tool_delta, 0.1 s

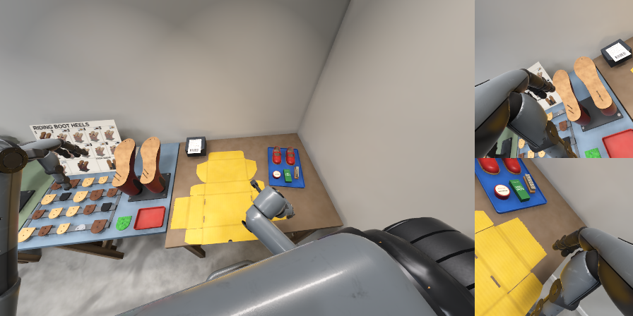R 143 644 223, -20 98 -7, 91 22 36, 96, tips 17 -13 122, 29 106 123, 6 107 125, -18 107 121. L -472 375 260, 0 100 0, 30 0 -95, 96, tips 17 13 122, 29 -106 123, 6 -107 125, -18 -107 121. Base. Head -17 52. Camera 804, 0 78 62, 100 0 0

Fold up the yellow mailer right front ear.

R489503505499500506500 L500499500 E501500
